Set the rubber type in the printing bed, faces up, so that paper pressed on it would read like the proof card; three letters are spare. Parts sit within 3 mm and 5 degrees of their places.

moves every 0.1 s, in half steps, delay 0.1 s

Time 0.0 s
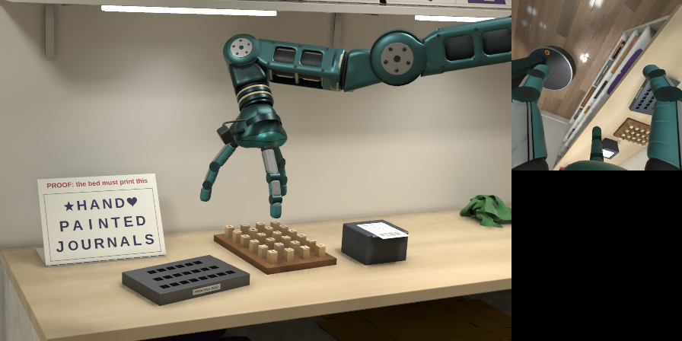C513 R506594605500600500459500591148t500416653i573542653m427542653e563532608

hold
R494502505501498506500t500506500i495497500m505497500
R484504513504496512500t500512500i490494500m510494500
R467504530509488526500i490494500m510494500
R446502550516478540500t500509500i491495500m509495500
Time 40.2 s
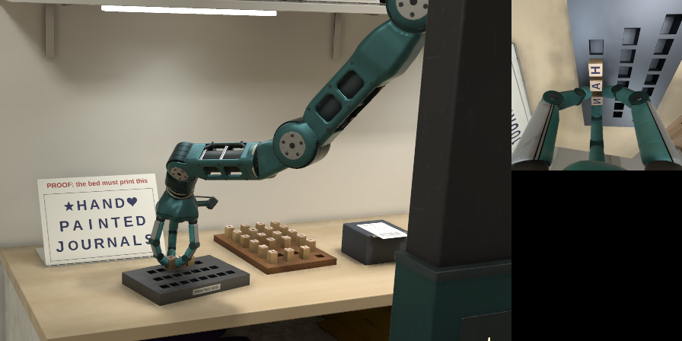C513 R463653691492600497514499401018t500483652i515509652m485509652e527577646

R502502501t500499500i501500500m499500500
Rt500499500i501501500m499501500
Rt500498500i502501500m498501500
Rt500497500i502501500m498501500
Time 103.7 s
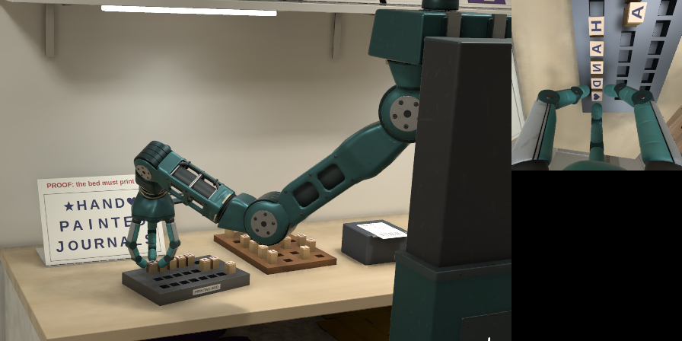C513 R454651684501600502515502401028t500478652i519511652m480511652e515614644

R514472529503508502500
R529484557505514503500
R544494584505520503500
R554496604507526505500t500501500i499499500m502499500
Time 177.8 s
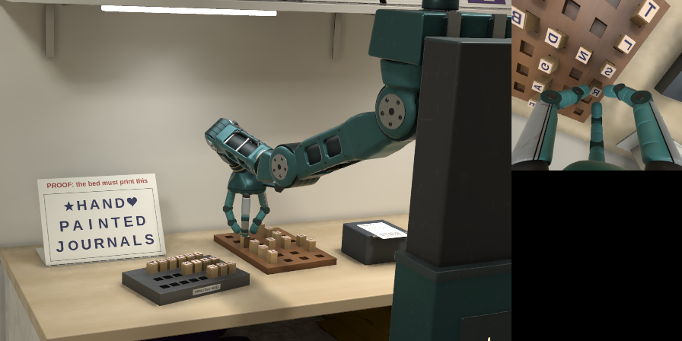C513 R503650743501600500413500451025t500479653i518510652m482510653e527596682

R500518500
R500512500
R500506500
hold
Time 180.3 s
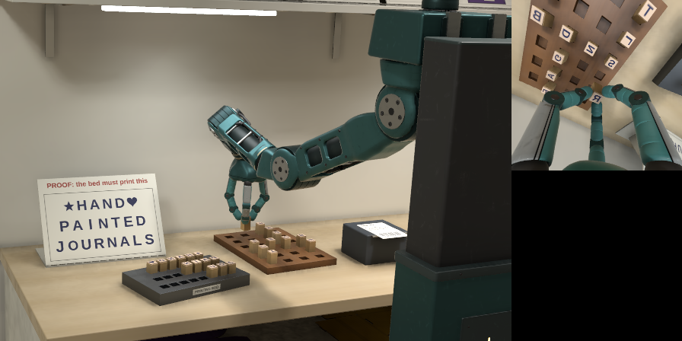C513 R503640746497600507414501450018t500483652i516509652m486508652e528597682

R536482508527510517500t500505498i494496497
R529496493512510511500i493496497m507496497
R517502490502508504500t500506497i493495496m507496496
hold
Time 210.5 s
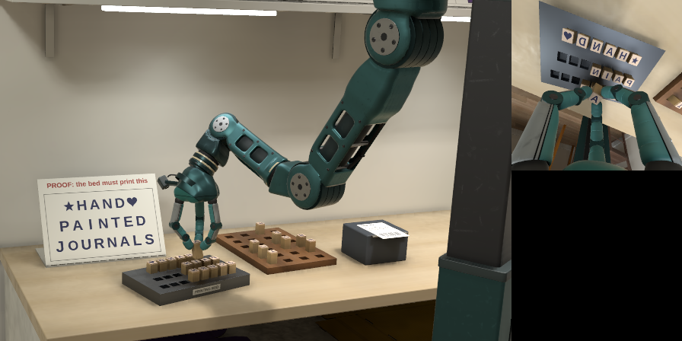C513 R476640680505600493587499549018t500483652i515508652m485508652e534597647

R483510469494482501500
R492510487
R498508496
R500506500
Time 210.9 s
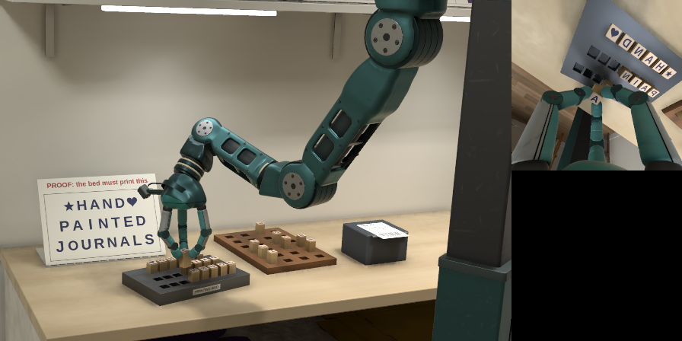C513 R472642671506599490577501563018t500483652i515508652m485508652e531596645

hold
hold
R500500500
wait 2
R500508500500500497500
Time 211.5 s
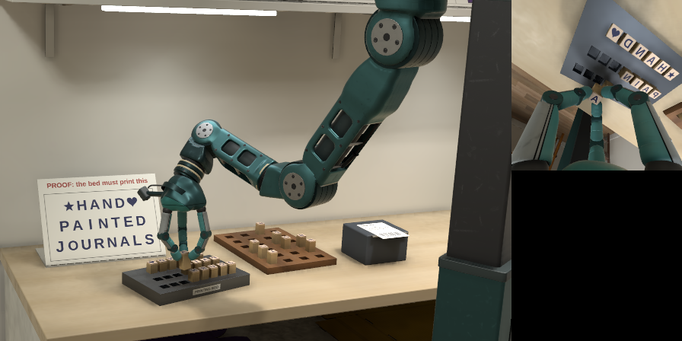C513 R472642671506599490578502563018t500483652i515508652m485508652e531596645

R500516500499498494500
R498522499
R498524499
R500524500
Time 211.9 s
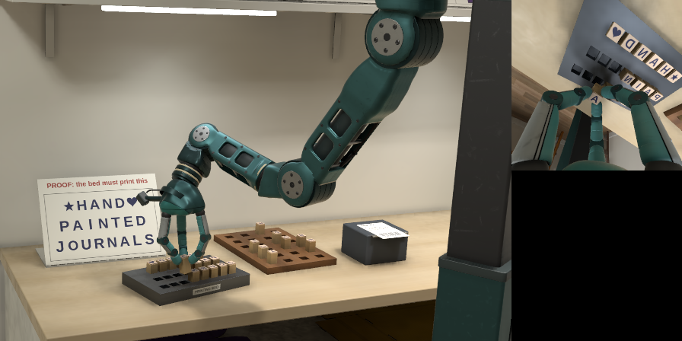C513 R472645671508599490577500564018t500483652i515508652m485508652e530596646

R500518500
R499512502
R497508500
R494504501
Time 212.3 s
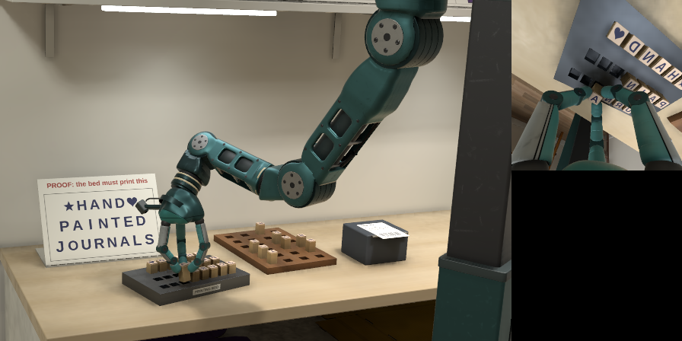C513 R472649671509599490577500564018t500483652i515508652m485508652e531596646

R493504500
R498506499500500503500
R503506500501500506500
R503504500501500506500
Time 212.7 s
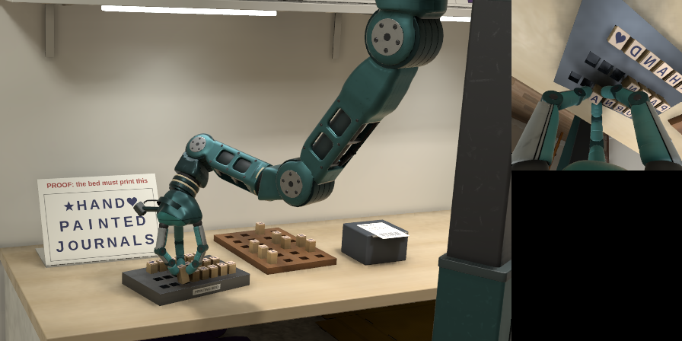C513 R471650671508599490577500564018t500483652i515508652m485508652e530596646

R500502500
hold
hold
R503504500501500508500
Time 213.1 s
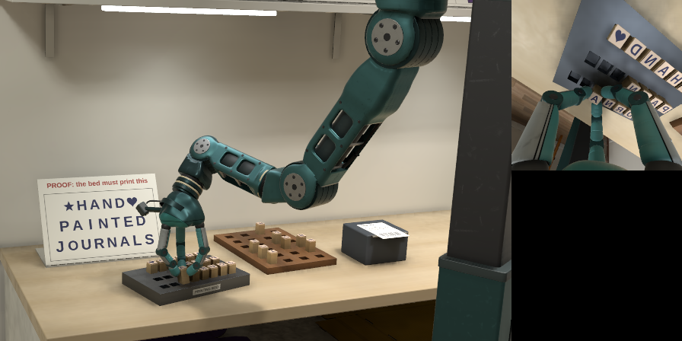C513 R471651671506599490577502564018t500483652i515508652m485508652e532597645

R507510500500500517500
R510514500501500520500t500505497i494496497m507495496
R507512500501500516500t500504498i495497498m505496497
R503508500501500508500t500501499i498499499m502499499
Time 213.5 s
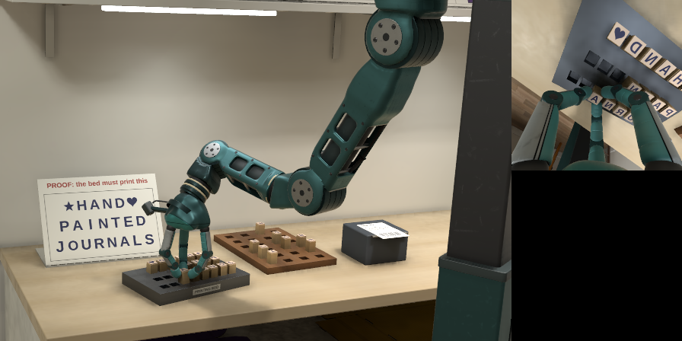C513 R472653671496599491576509564018t500483652i515508652m485508652e536599643

Rt500499500i501500500m499500500
R500502500t500498500i501501500
Rt500498500i502501500m498501500
Rt500497500i502501500m498501500
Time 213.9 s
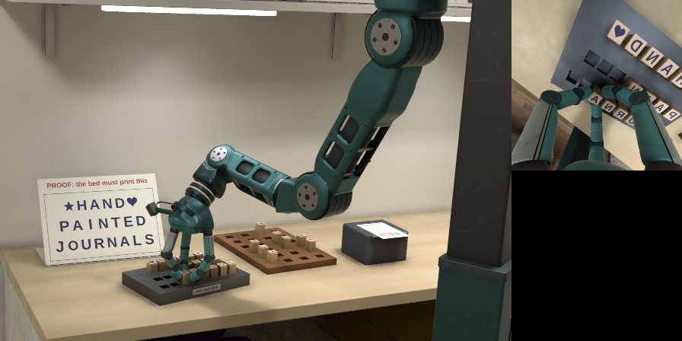C513 R472654671492599491576512564021t500481652i516509652m484509652e538600642

Ri502501500m498501500
Rt500499500i502501500
Ri503501500
hold
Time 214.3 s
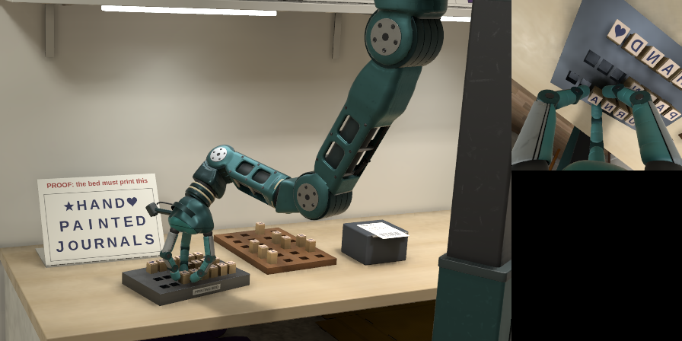C513 R472654671492599491576511564024t500478652i516510652m482510652e538600642

hold
R500494500
R500484500i503502501
R500472500i502501501
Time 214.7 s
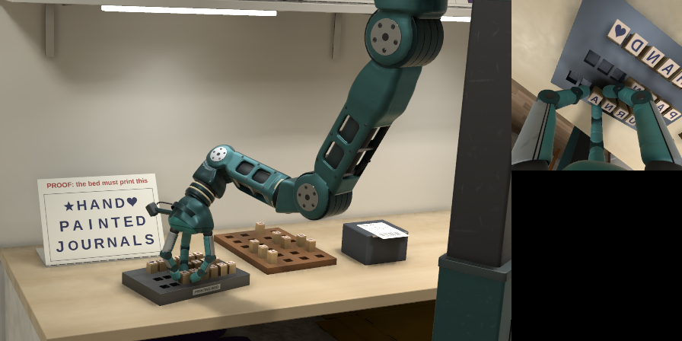C513 R472653671492599491576511564025t500479652i518510651m482510652e538601642

R502464504502496501500t500500501i501500501m499501500
R508460523504480505500t500499501
R513464548509460509500
R507474581521446512500
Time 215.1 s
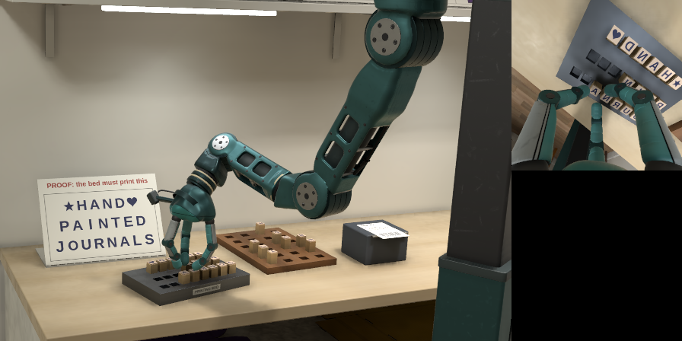C513 R473646673491599492572512569027t500478652i520511653m481511652e538600643

R498484608532438517500
R494492620540438516500t500504499i495497498m504498499
R496496621548438512500t500501500i499499500m501499500
R505500616551432504500t500503499i496498499m503498499
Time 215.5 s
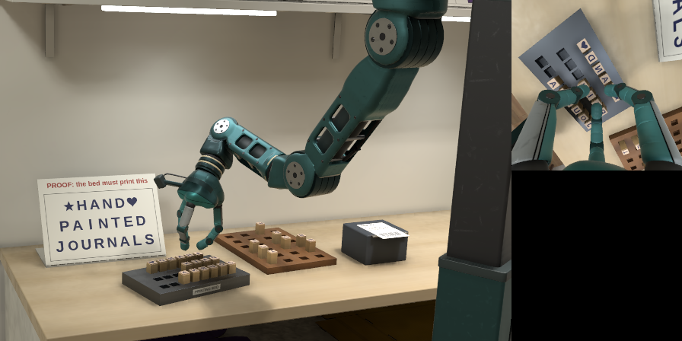C513 R473642694480598508536500593027t500478652i519511652m481511652e533592656

R517502609554426496500t500499501i501501501m499500501
R527504594551422487500
R537504580545418478500
R547502565535416471500
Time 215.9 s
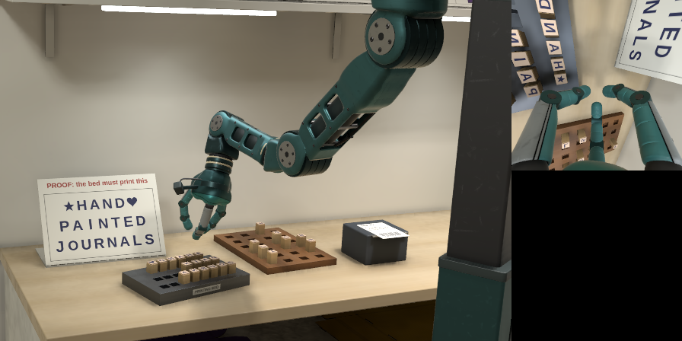C513 R475643715472592528492469595023t500480652i517510652m483510652e530585664

R555502551526414467500
R565500536516414460500
R576500524506416456500
R589498506495420455500
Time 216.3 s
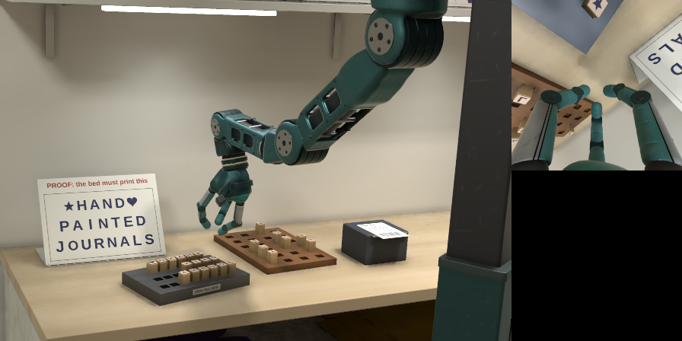C513 R488643729473592529427461556025t500479653i518510653m482510653e529580668

R597500490483426454500
R589502477477442460500
R572504474477460470500
R544510479485480482500
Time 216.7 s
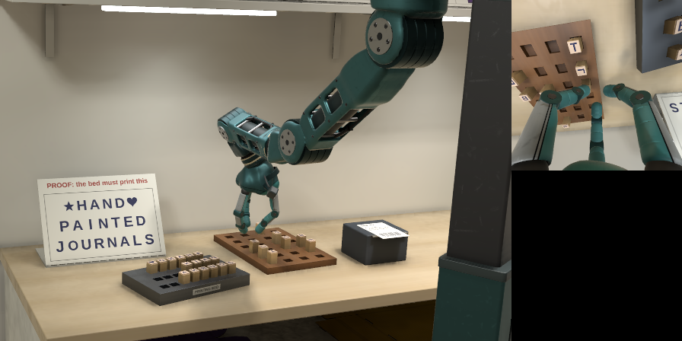C513 R505643728489599511402488514025t500479653i518510653m482510653e531581669

R521516488491492491500
R507516493
R501512498
hold
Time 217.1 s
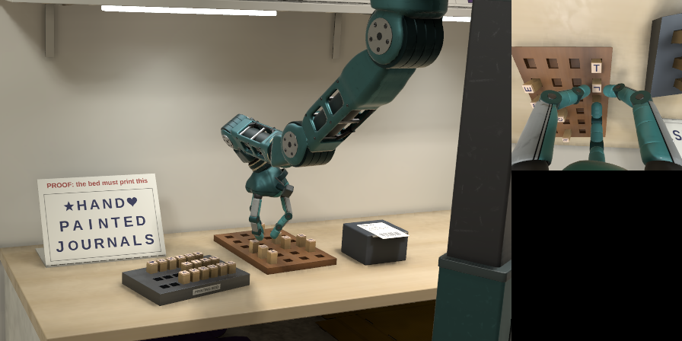C513 R514646724500600500400500501025t500479653i518510653m482510653e532582669

hold
R500500500
hold
hold
R500510500
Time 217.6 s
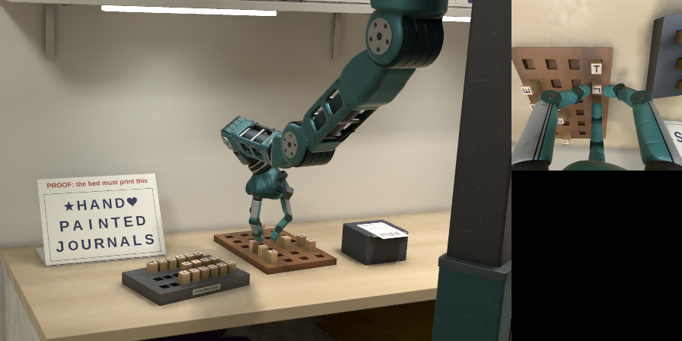C513 R514647724500600500400500501025t500479653i518510653m482510653e532582669

R500518500
R500522500
R499524502
R500522500
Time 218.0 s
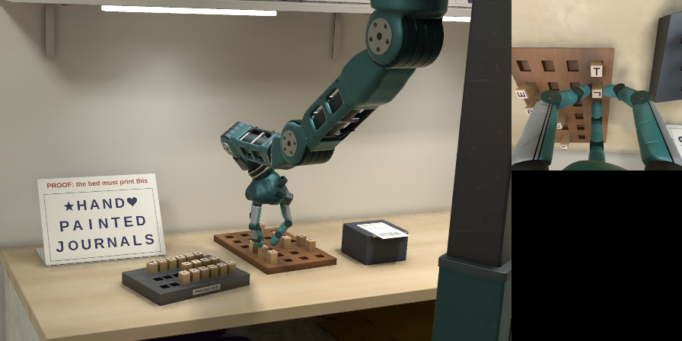C513 R514650724500600500400500501025t500479653i518510653m482510653e532581669

R500518500
R500512500
R499506502
hold
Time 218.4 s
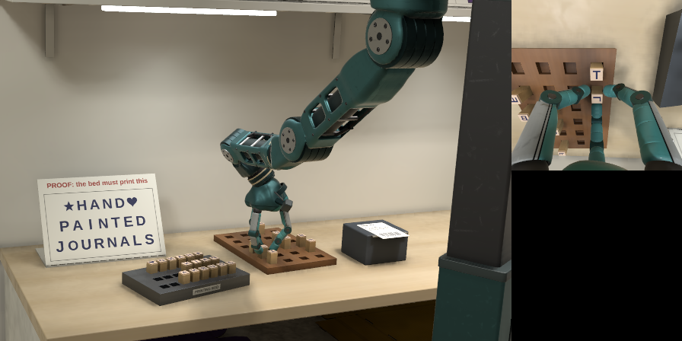C513 R514654724500600500400500501025t500479653i518510653m482510653e531580670

hold
Rt500504500i497498500m502499500
R500500500t500503499i498499499m502499499
Rt500506497i493496497m506496497
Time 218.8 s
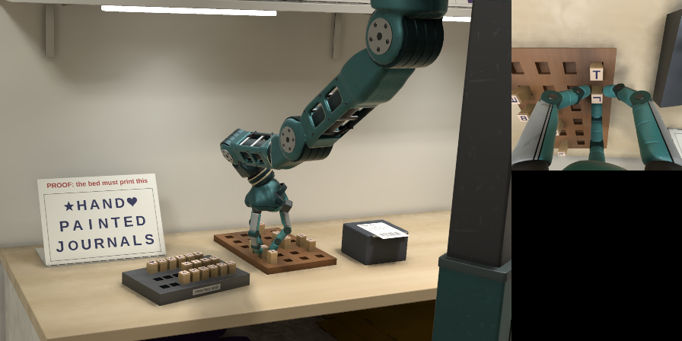C513 R514654724500600500400500501022t500481653i517510653m484509652e531579671

Rt500506497i492495496m508496496
Rt500505498i494497498m506497498
Rt500504499
hold
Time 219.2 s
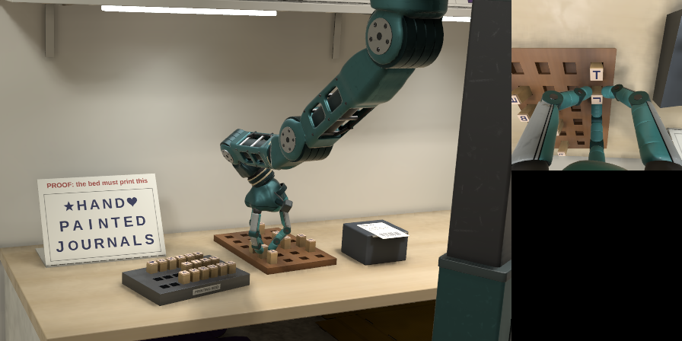C513 R514654724500600500400500501018t500483652i515509652m485508652e531580671

hold
hold
R500492500
R500484500
R501472498
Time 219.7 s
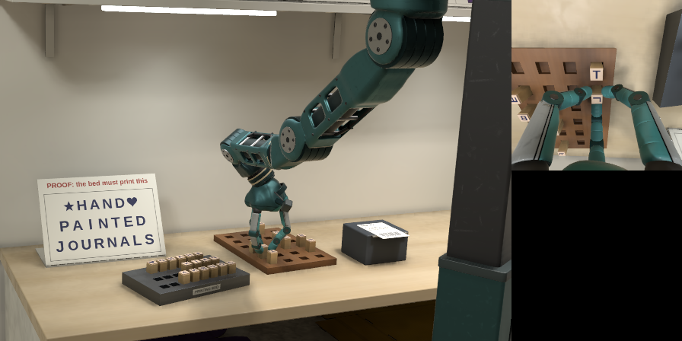C513 R514654724500600500400500501018t500483652i515509652m485508652e531580670

R498462499500498500500
R491454499502492501500
R478454497504484501500
R450468485509462501500
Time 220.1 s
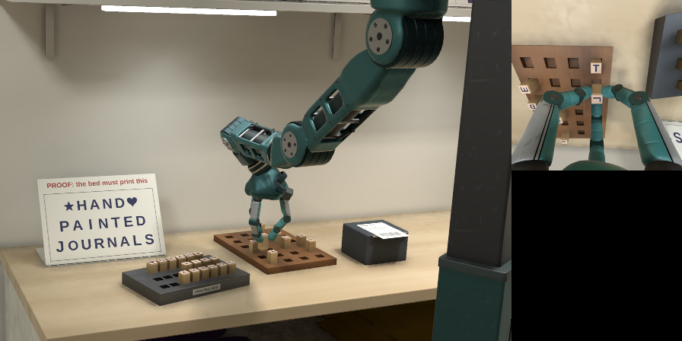C513 R513646724499600501400499499018t500483652i515509652m485508652e532582668

R420484468512438501500i494496497
R406494442509426497500t500505498m506496497
R407496420506424492500i493496497
R413496405505424489500t500506497i492495496m507496496
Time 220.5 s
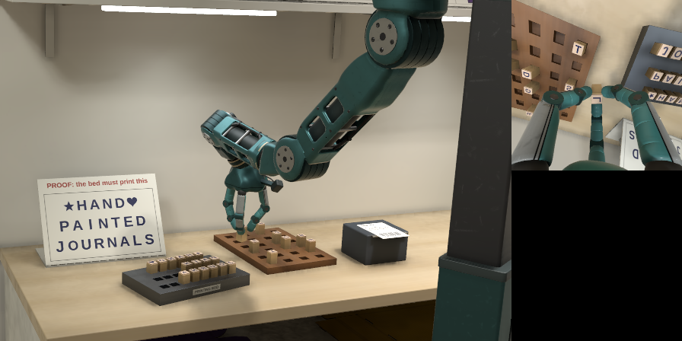C513 R499641718498600507408501460018t500483652i515509652m485508652e528588658

R420498398504422491500t500506498
R426498392504420491500m507496497
R430498390505420489500
R437498388505422489500
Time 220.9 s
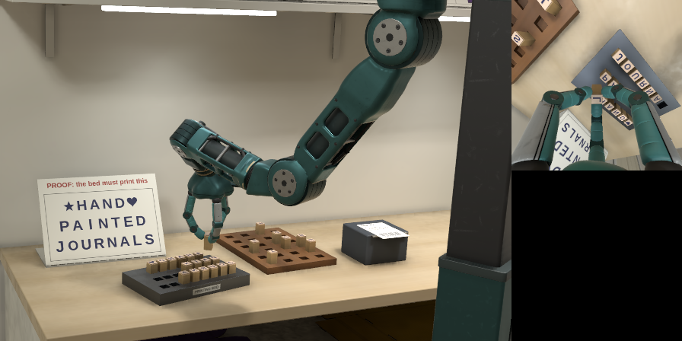C513 R483640699501600510439508421017t500483652i515509652m486508651e526595641

R444500388502424490500
R459500401502434490500
R473502420503446492500
R485506448501466496500
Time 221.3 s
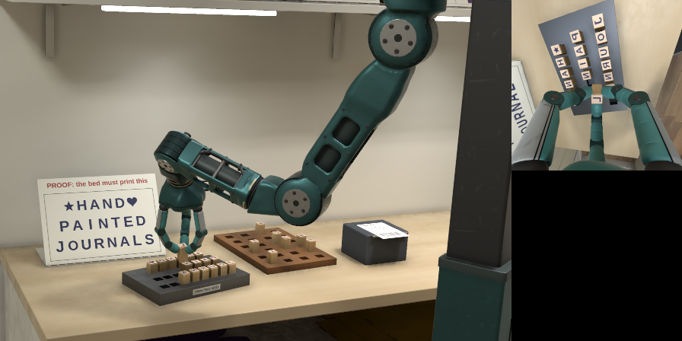C513 R469640674503599515498515401017t500483652i515509652m486508652e529600628

R494510474500482497500
R497512491
R500510497
R500506500
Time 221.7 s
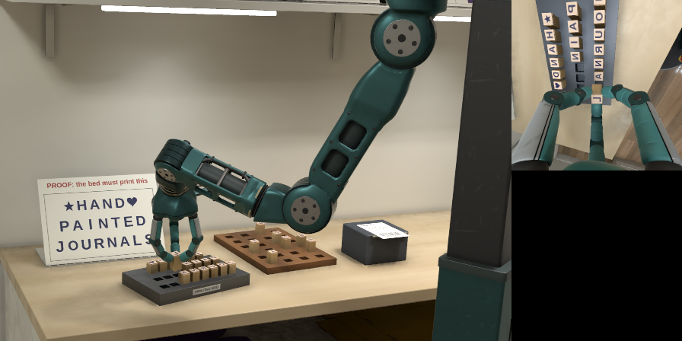C513 R468641666503599517515516402017t500483652i515509652m486508652e531602624

hold
hold
hold
hold
R500506500500500503500
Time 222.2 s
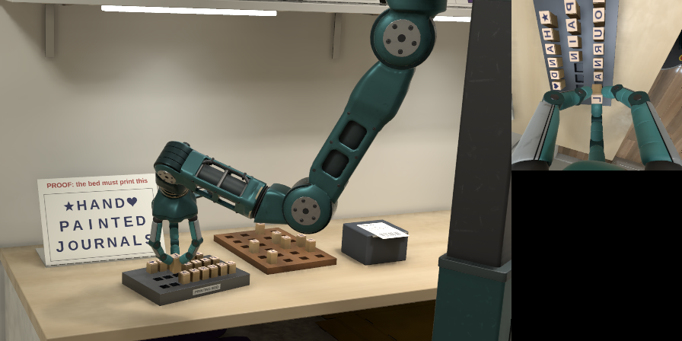C513 R468642666503599516515515402017t500483652i515509652m486508652e531602624

R500514500502500504500
R500520500
R502522501
R500520500
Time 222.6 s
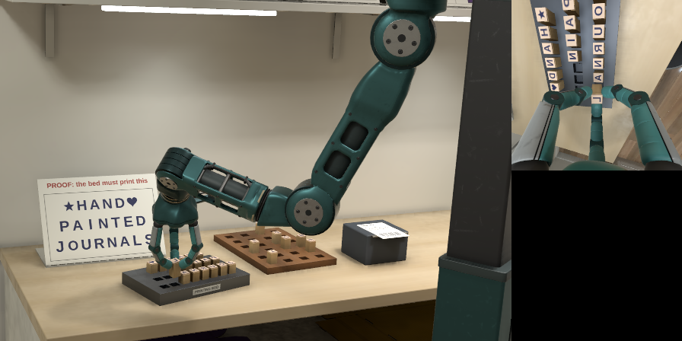C513 R467646666501599517515517403017t500483652i515509652m486508652e532602624

R500518500
R500512497i493494496
R501506496i493494496
R499504494i493494496
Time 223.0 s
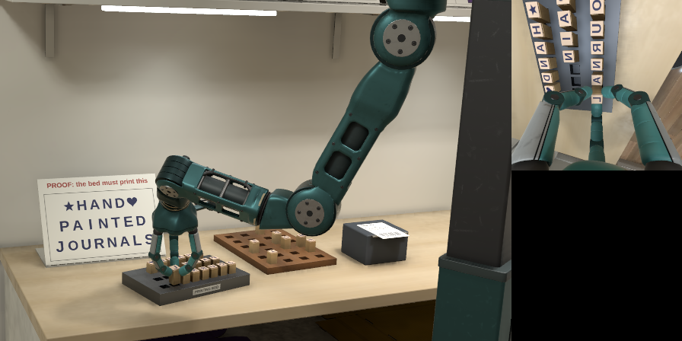C513 R467649666502599517515517403017t500483652i515509652m486508652e533602624

R499504494499500502500i493494496
R500504500496500502500i493494496
R500506503494500501500i493494496
R500506503494500501500i493494496
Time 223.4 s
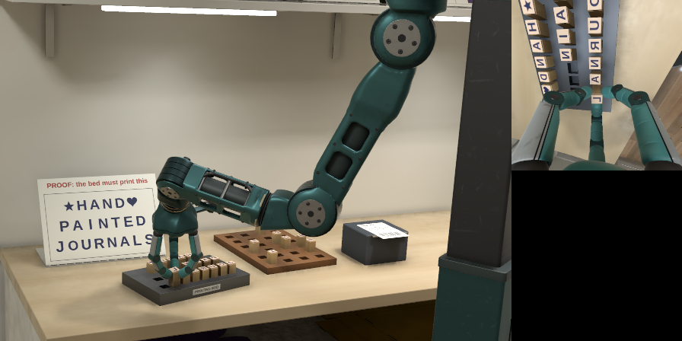C513 R467650665501599515515515402017t500483652i515509652m486508652e533603624

Ri493494496
Ri493494496
Rt500506497i493494496
R500500500498500499500i493494496
